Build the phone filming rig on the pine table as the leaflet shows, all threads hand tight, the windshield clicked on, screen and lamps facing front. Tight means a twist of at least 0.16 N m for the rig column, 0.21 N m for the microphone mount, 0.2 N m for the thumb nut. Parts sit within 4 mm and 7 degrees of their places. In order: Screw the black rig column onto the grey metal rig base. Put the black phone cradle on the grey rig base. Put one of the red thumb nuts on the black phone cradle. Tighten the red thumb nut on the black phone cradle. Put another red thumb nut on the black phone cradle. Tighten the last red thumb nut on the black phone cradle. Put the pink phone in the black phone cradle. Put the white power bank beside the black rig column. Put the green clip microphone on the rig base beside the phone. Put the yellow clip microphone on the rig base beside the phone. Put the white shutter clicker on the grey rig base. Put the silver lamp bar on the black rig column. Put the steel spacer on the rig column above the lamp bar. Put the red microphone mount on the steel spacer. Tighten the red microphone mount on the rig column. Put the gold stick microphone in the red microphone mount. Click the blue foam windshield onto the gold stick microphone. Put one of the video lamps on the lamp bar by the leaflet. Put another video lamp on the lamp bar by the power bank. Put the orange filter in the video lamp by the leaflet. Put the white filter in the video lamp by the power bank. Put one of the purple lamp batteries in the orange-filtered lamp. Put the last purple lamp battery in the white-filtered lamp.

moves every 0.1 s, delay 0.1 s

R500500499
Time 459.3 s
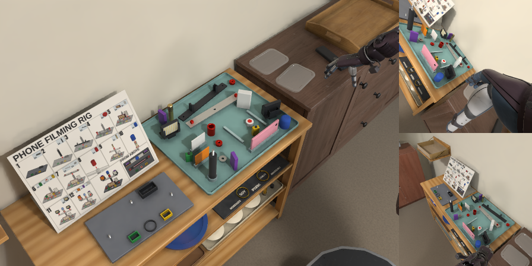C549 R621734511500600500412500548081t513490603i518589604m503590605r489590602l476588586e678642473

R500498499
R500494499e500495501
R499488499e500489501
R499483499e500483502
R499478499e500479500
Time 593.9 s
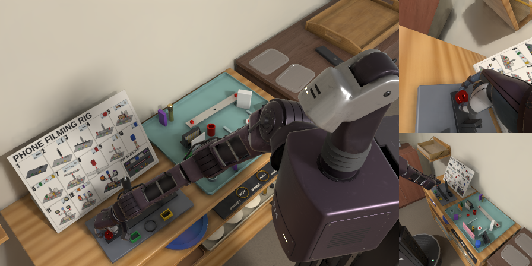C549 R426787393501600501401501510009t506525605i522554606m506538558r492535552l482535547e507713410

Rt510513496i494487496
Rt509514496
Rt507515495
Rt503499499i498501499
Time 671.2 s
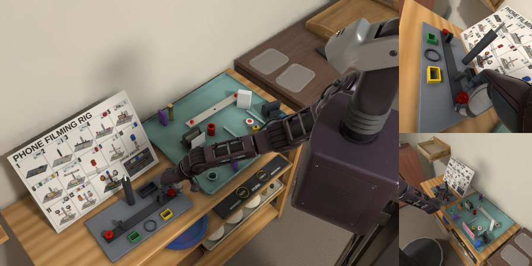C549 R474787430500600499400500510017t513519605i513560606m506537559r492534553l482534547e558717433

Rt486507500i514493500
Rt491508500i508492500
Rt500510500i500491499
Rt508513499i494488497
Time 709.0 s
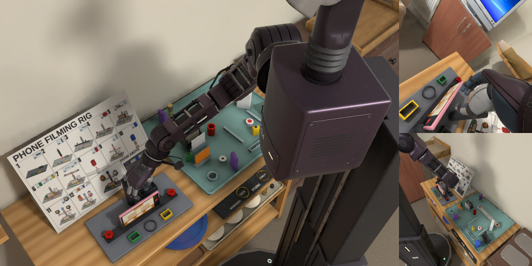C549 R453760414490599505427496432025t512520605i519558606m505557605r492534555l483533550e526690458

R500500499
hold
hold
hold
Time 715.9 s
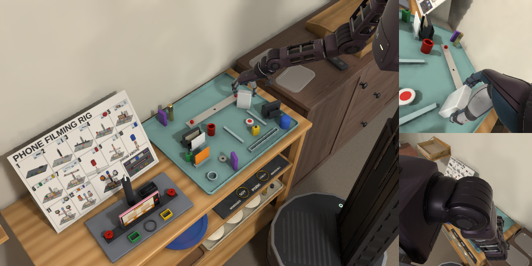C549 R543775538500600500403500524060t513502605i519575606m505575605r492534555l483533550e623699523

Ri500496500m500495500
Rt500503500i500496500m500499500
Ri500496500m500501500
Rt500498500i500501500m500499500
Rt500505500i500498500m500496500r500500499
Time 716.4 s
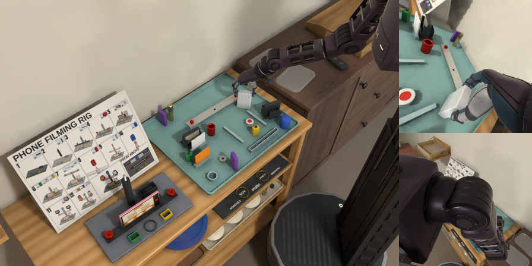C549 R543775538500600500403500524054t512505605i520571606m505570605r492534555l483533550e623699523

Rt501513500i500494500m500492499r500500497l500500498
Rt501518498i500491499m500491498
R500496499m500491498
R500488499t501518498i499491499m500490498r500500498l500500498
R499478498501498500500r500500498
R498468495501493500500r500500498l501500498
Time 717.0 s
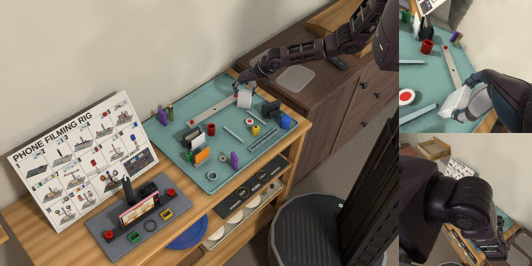C549 R543773538500600500403500524050t513506605i520569605m506569605r492534552l482533548e624699523

R494462489500487500500r500500498l501501498
R491462482500483500500
R488464476500482500500r500500498l500500498
R486466472500481500500
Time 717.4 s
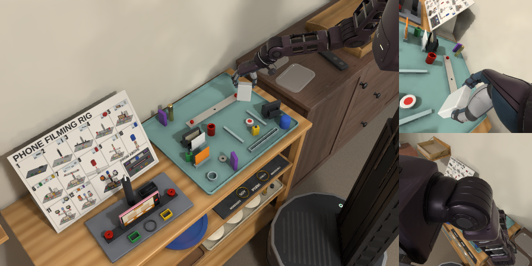C549 R541762536500600501401500512050t513506605i520569605m506569605r492534550l483534545e628697529

R485468470499481500500
R485469469499481500500r499501499l500501499
R485471469499482500500
R484472469500482500500
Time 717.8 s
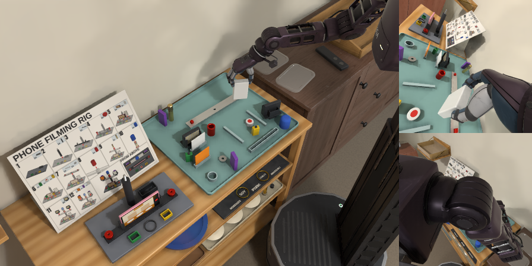C549 R536749525500600500401500487050t513506605i520569605m506569605r492534549l483533544e623693535

R485476473500484500500
R488481477500487500500t500518498i500491499r500501499l500501499
R493488485499492500500
R497493492499496500500
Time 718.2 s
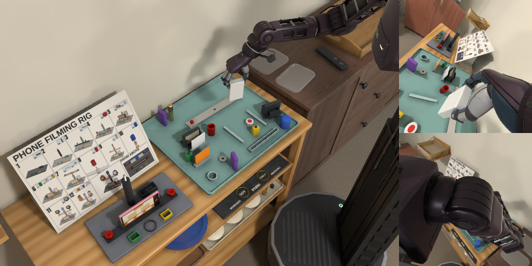C549 R530738513500600501407500463050t513506605i520569605m506569605r491535548l482535543e616691536

hold
hold
hold
hold
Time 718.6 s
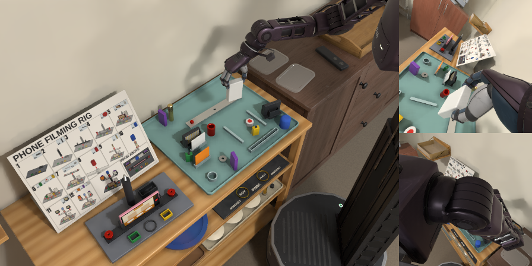C549 R529737511500600500408500460050t512506605i520569605m506569605r492535547l482535542e614691537

hold
B503504500
B509511500
B516520500
B522527499
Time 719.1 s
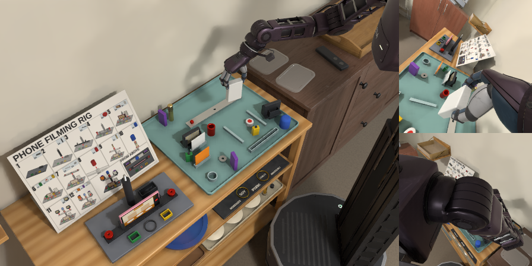C549 R528737510499600499408499460050t512506605i520569605m506569605r492535547l482535542e612691535

B528534499
B534540499
B538546500
Rt502518498m499490498r500501500 B541550500
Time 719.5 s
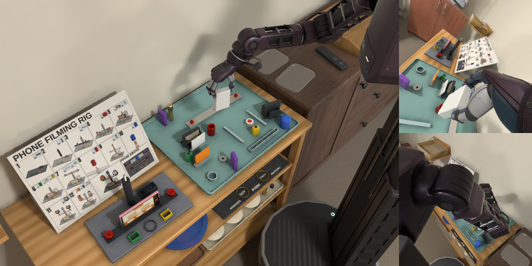C549 R515737498500600500408499460050t512506605i520569605m506569605r492535547l482535542e600691523

B543552499
B544554499
B544554499
B544553499
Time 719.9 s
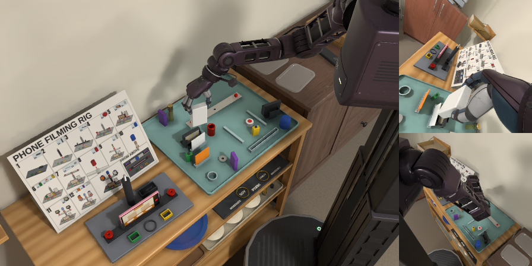C549 R494737478500600500408500460050t513506605i520569605m505569605r492536547l482535542e579691503

B541550499
B539547499
B535542499
B531537500
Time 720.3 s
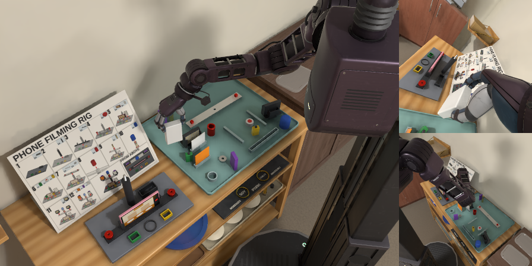C549 R474737460500600500408500461050t513506605i520569605m505569605r492536547l482535542e560691485

B525531500
B519524500
B512516500
B506507500
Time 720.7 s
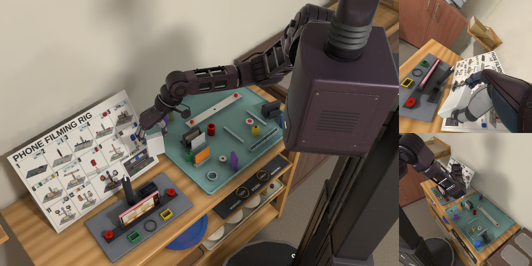C549 R461737448500600500408500461050t513506605i520569605m505569605r492536547l482535542e547691473

R503499501
hold
hold
hold
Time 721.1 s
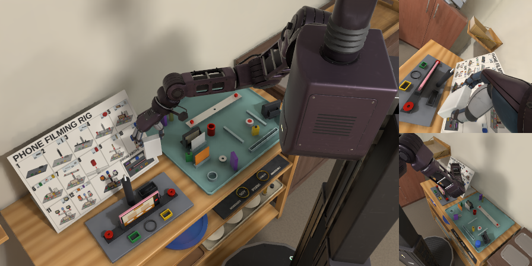C549 R460737447500600500408500461050t513506605i520569605m505569605r492536547l482535542e545691471

hold
R500500498t500518498m500491498
R501505500e500506501
R501514500e500514501
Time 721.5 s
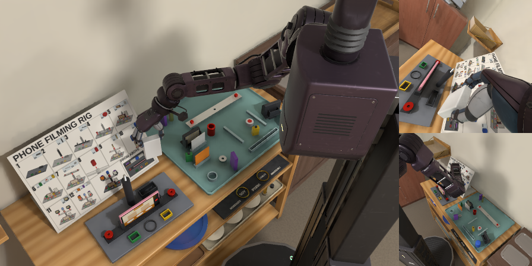C549 R460737446500600500408500461050t513506605i520569605m505569605r492536547l482535542e545691471

R501522500e500521500
R500527499e500523499
R500526498e500523499
R500523498e500523500
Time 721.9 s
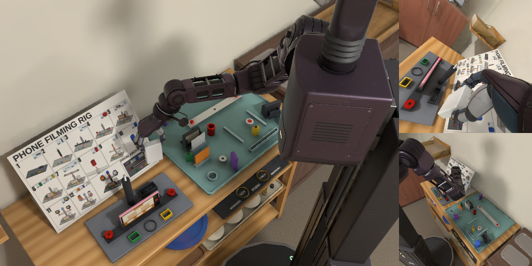C549 R460745447500600500408500461050t513506604i520569605m505569605r492536547l482535542e545698471

R500520499e500522501
R501521499e500523501
R501523499e500523500
R501520499e500522501
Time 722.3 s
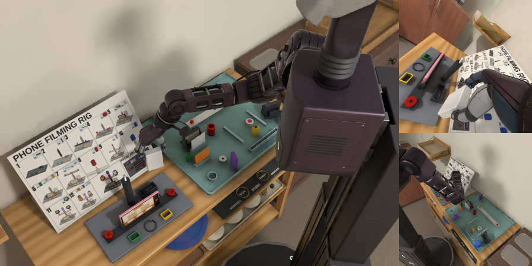C549 R460754447500600500408500461050t513506604i520569605m505569605r492536547l482535542e545707471

R500514499e500520502
hold
hold
hold
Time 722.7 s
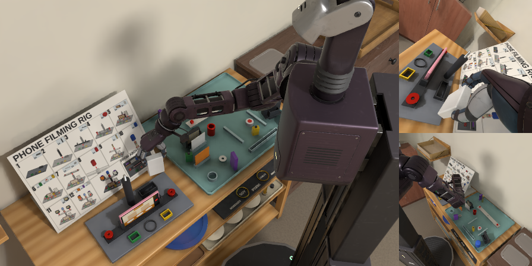C549 R460761447500600500408500461050t513506604i520569605m505569605r492536547l482535542e545714471

hold
hold
R495494489501494500500
R489489479501488501500
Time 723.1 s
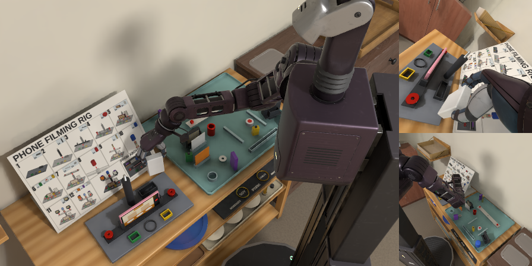C549 R460760447500600500408500460050t513506604i520569605m505569605r492536547l482535542e545714471

R485488471501485501500
R485492470501485501500
R489505477501488501500
R494519486500492500500
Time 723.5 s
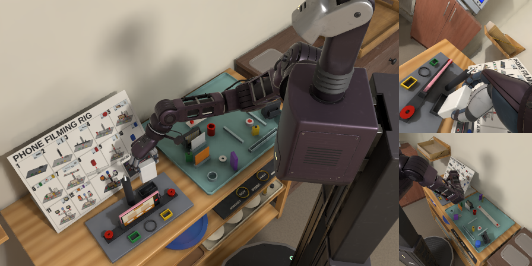C549 R454757436498600501418499443050t513506604i520569605m505569605r492536547l482535542e537713469

R498525495500496500500
R500521498
R500511499
R501504499
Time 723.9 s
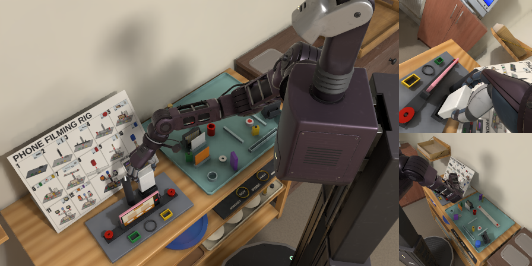C549 R453766434498600501421499439050t513506604i520569605m505569605r492536547l482535542e534714465

hold
hold
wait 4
R501499500
hold
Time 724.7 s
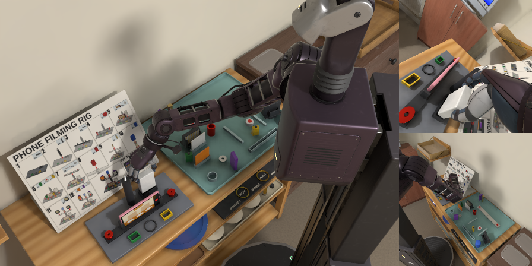C549 R453766434498600501421499439050t513506604i520569605m505569605r492536547l482535542e535714465

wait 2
R500499498
R500500498501500501500
R500501498
R500503499
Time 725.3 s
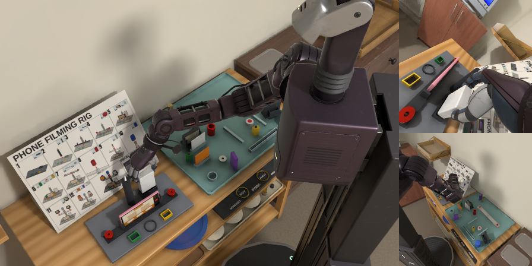C549 R453766434498600501421499439050t513506604i520569605m505569605r492536547l482535542e535714465

R500504499
R500505499
R501505499
R501505499
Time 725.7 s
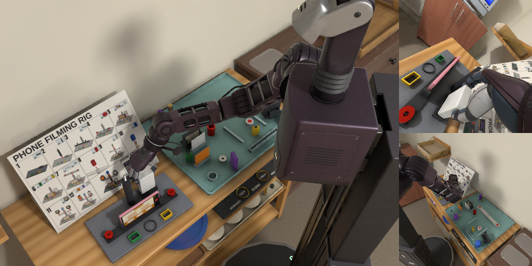C549 R453768434497600502421499439050t513506604i520569605m505569605r492536547l482535542e535715464

R501505499
R500505499
R500505499
R500505499
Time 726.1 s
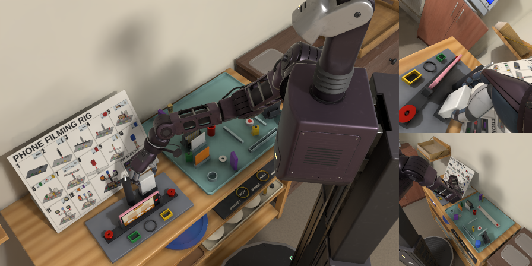C549 R453771434497600502421499439050t513506604i520569605m505569605r492536547l482535542e535715464

R501505499
R501504499
R501503499
hold
